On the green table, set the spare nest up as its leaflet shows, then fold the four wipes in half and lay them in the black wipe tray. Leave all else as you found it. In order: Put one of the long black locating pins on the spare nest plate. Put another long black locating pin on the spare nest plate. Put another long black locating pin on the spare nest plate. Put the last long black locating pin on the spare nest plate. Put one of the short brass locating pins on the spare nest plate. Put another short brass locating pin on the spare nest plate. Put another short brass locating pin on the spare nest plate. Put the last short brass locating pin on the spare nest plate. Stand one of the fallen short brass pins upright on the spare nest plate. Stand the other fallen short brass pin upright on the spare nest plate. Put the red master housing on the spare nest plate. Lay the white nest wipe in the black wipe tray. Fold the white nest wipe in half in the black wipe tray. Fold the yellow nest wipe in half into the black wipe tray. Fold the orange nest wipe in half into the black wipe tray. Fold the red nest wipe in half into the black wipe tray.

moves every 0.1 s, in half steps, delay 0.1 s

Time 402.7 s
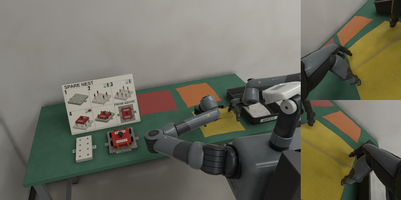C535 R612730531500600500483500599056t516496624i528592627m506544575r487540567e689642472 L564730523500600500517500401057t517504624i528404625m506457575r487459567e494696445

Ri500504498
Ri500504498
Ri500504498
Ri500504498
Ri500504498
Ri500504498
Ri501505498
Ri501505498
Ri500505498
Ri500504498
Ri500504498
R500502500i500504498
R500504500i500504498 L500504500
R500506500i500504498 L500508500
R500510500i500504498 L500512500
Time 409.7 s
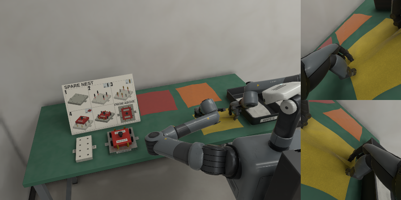C535 R612735531500600500483500599011t517527623i525565624m506543571r487540563e688644474 L564735522500600500517500401009t517472623i525436624m506457567r487460559e494698444

Rr500500502 Lt500497500i500503500r500499499
R499500503t500504500i500495500 Lt500496499i500504499r500499499
Rt500504500i500495500
Rt500504500i500494500 L500500500t500497500i500503500
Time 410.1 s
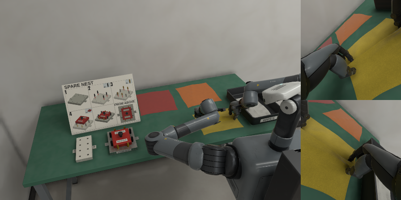C535 R612735531500600500483500599005t517531623i525561625m506544575r487540567e688644474 L564735523500600500517500401004t517468622i525440623m506456565r487458558e494698444

Rt500504500i500494500
R500502500t499504500i499493499
R501502502t499504500i499492499 Lt500497499i500503499
Rt500504500i500493499 Lt500497499
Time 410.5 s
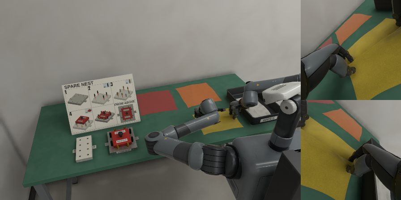C535 R612735532500600500483500599000t517536624i524555625m506544575r487540567e688644474 L564735523500600500517500401001t517466622i525442624m506456565r487458558e494698444

Rt500504500i499494499
R500500500t500505500i499493498 Li500501500
Rt501506499i500498499
Rt501504499i500496499
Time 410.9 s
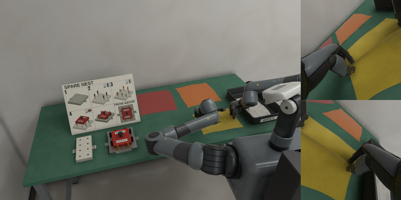C535 R612735532500600500483500599000t516536625i524552625m506544575r487540567e688644474 L564735523500600500517500401000t517464622i524444623m506456565r487458558e494698444

R501500502t501508497i499492497m500500498r500500498 Lt500499500i500501500
Rt501509497i499490497m500500497r500500497
hold
Rm500500497r500500497 L500498500t500499500i500501500
Rm500500497r500500497
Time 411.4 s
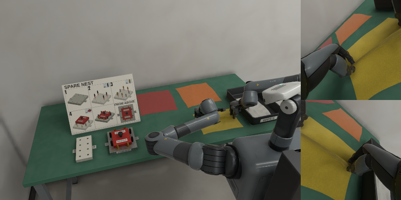C535 R612735532500600500483500599000t515537624i524551625m506544572r487540564e688645474 L564735523500600500517500401000t517464622i524445623m506456565r487458558e494698444

Rm500500497 Lt500499500
Rm500500497r500500497 Lt500499500i500501500
Rm500500497
Rt503511497i499490496m500500497r500501497 Lt500496499i500503499m500500499
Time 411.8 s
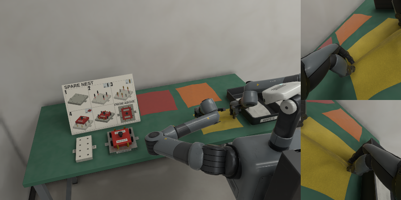C535 R612735532500600500483500599000t515537624i524551625m506544568r487540560e688644474 L564735523500600500517500401000t517463622i524445623m506456565r487458558e494698444

R500496500t503512497i499489496m500500497 L500496500i500504499r500500499
R500492500r500501498 L500492500m500499498
R500488500m500501498r500501498 L500488500r500499499
R500482500t503513496i499489496 L500482500t501496499i500503499
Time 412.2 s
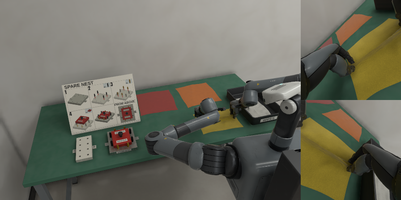C535 R612734532500600500483500599000t515537624i524550625m506544565r487542558e688644474 L564734523500600500517500401000t517462622i524447623m506455564r487458557e494698444

R500476500r500501499 L500476500
R500472500e502484490 L500472500
R500468500 L500468500i500504499
R498462501 L500462500
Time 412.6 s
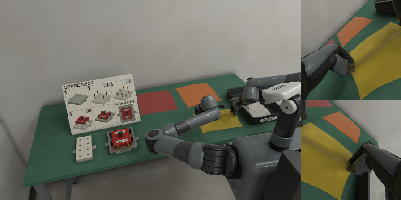C535 R612727532500600500483500599000t515537624i524550625m506545564r486543556e689641472 L564728523500600500517500401000t517462622i524447623m506455563r486457557e494695445

R500458500 L502456499
R500452500 L502452499t501495499
R500446500 L500446500e499470509
R500444500 L500442500i500504498e499470509
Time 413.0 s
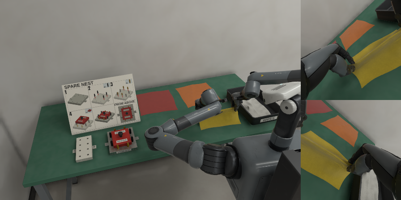C535 R612717532501600500483500599000t515537624i524550625m506545564r486543556e691638469 L564717523500600500517500401000t517462622i524447623m506455563r486457557e494691447

R497440499500502500500 L500438500
R497442497500504500500 L497442499498502501500t500494498
R494448492498506501500 L492448501498506501500
R489460483498510501500 L486460502500510500500
